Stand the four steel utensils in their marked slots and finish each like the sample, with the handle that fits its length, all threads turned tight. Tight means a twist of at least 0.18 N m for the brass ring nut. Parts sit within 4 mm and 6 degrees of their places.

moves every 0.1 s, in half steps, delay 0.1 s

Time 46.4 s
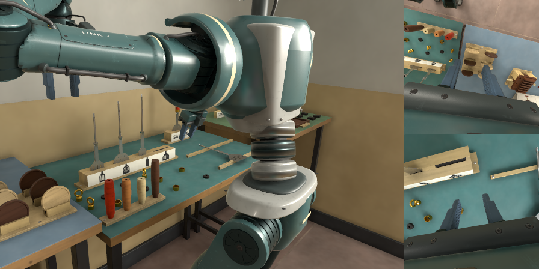C518 R488598546475594523565499576042e571544558 L424536414500600500434500425042e435505344

R593508562466500463500
R593510562466500463500
R590514561466500463500
R588522560467500460500
R584532557467500460500
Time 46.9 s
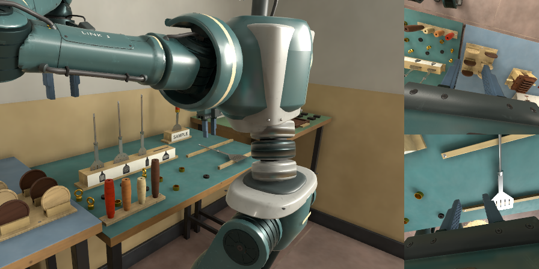C518 R513601564510599492565500576042e581534559 L424536414500600500434500425042e435505344

R579544550468500462500
R562552536473500468500
R537550519483500477500
R516538506492500486500
hold
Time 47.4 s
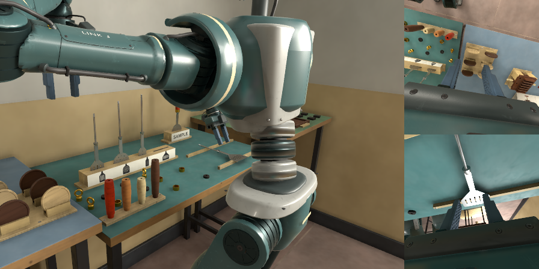C518 R529613574537588469565500576042e573540559 L424536415500600500434500425042e435505344

R500504500
hold
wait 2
R501504502
R501524502
R501544502
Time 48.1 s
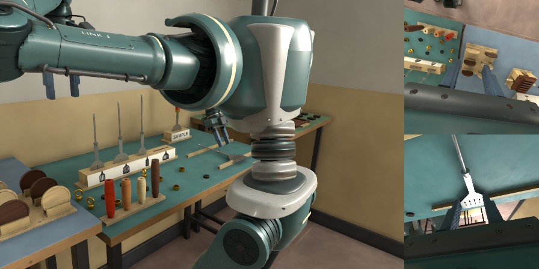C518 R529614574538587469565499576042e571541559 L424536414500600500434500425042e435505344

R500550500
R500546500
R498528501501500502500
R500510500
hold
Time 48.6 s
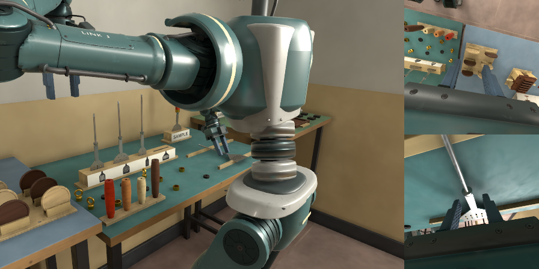C518 R529625574538587469565499576042e568546557 L424536414500600500434500425042e435505344

R500500500
R500500500500500500460
R500500500500500500460
R500500500500500500463
hold
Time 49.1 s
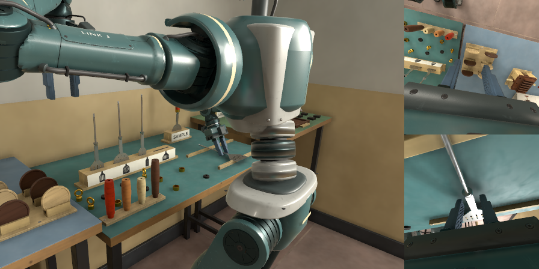C518 R529625574537588469565499576027e568546557 L424536414500600500434500425042e435505344

hold
hold
hold
hold
R500476500
R497452499504500505500e526468510
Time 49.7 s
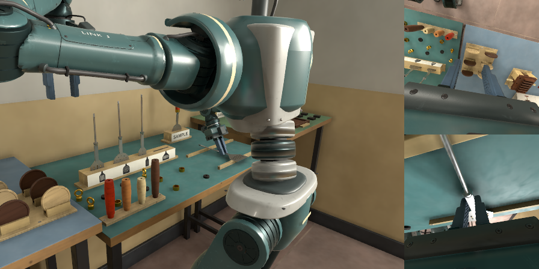C518 R529625574537587469565499576013e568546557 L424536414500600500434500425042e435505344

R484440494518502521500
R471436484530502537500
R457436471541500548500
R441436461546500554500
R429440448549500555500
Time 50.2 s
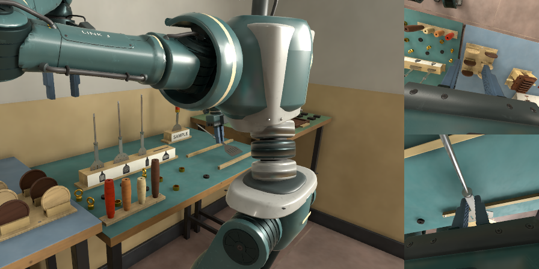C518 R522608570509599494566499575013e585534558 L424536414500600500434500425042e435505344

R425446444549500557500
R424452442547500556500
R428456440543498553500
R428456442542498551500
R431454443544500550500
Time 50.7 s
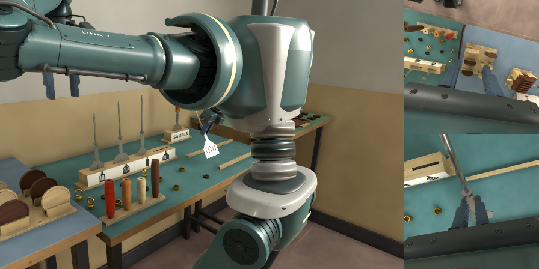C518 R502595554459584535565500576013e594529556 L424536414500600500434500425042e435505344

R435454448542500549500
R447458456534500542500e466568487
R464468468525500531500e471550489
R483482486514500516500
hold
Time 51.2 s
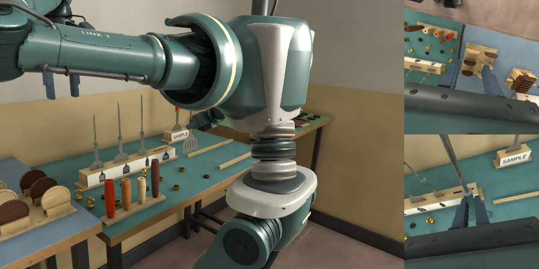C518 R489585541434550556565501576013e586546553 L424536414500600500434500425042e435505344

hold
hold
hold
R476500511
R454500520
R439498525502500499500
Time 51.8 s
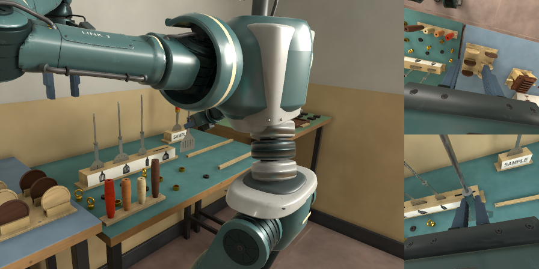C518 R485584543434549556565501576013e585547553 L424536414500600500434500425042e435505344

R433498527
R430498529
R431500531e447512504
R436502528e449508503
R443506523
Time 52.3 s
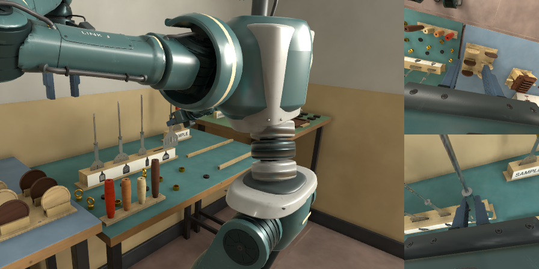C518 R467584551434549557565500576013e571553553 L424536414500600500434500425042e435505344

R455512518503498501500
R473518512
R487514506500500500500
hold
hold
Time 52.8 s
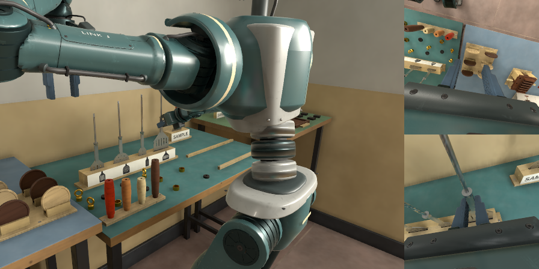C518 R458588555434549557565500576013e564556552 L424536414500600500434500425042e435505344

hold
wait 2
R500504500
R500508500
R499510498
R499510498
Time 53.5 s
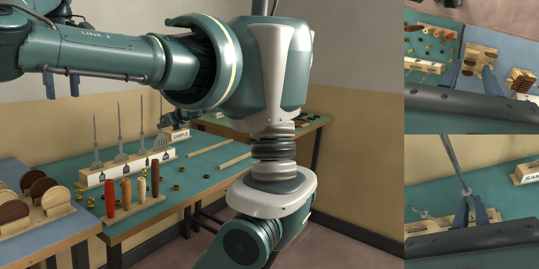C518 R458589555434549557565500576013e564556552 L424536414500600500434500425042e435505344

R502510499
R502510499
hold
hold
hold
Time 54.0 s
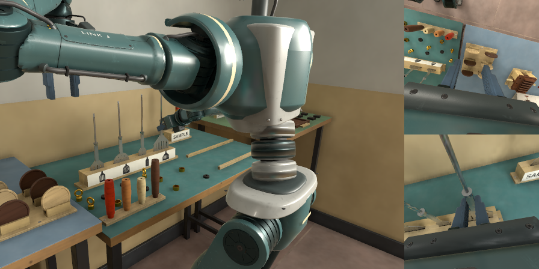C518 R458591555434549557565500576013e564557551 L424536414500600500434500425042e435505344

R500516500
R500530500500498500500
R500536500
R500532500
R501520497499500503500
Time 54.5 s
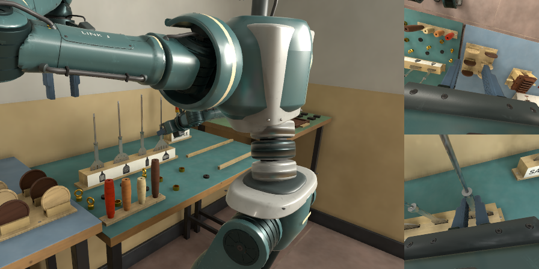C518 R458597555434549556565500576013e564559550 L424536414500600500434500425042e435505344

hold
R500500500500500500500
hold
R500500500500500500529
hold
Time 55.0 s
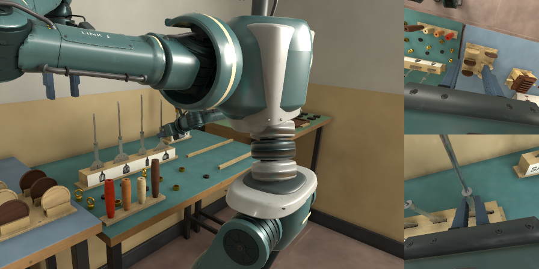C518 R458599555433549556565500576013e564560549 L424536414500600500434500425042e435505344

hold
hold
hold
hold
hold
hold
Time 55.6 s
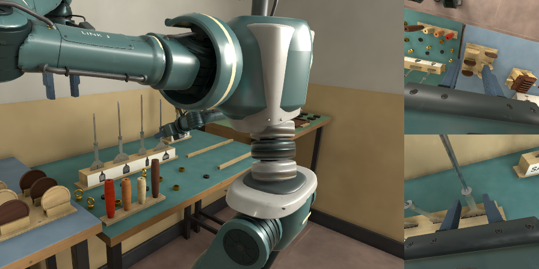C518 R458599555433548556565500576042e564560549 L424536414500600500434500425042e435505344

R502496499
R509478491e504486509
R522458486
R543444494
R564440507
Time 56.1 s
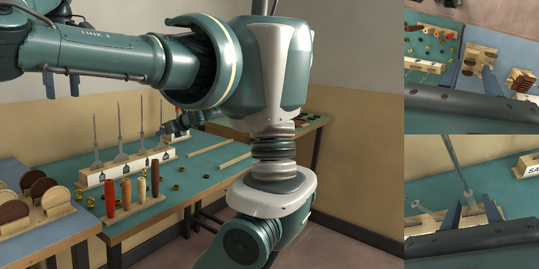C518 R461594553433548556565500576042e566558551 L424536414500600500434500425042e435505344

R575444530
R577452551500502500500
R576462567
R569468572
R554476562500502500500
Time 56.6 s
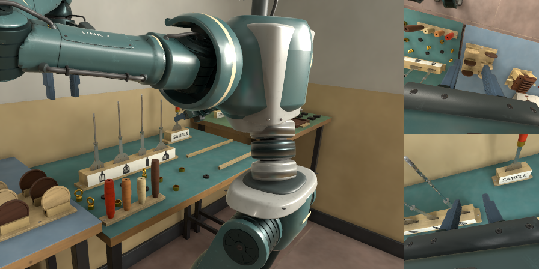C518 R480580562433548557565500576042e586540556 L424536414500600500434500425042e435505344

R537484545
R519492524
hold
R501500502
hold
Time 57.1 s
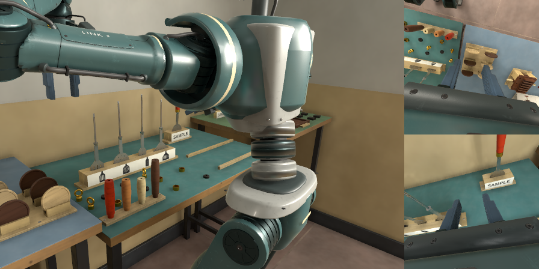C518 R489576572434549557565500576042e596529555 L424536414500600500434500425042e435505344

hold
hold
B500498499
B500493497
B499486495
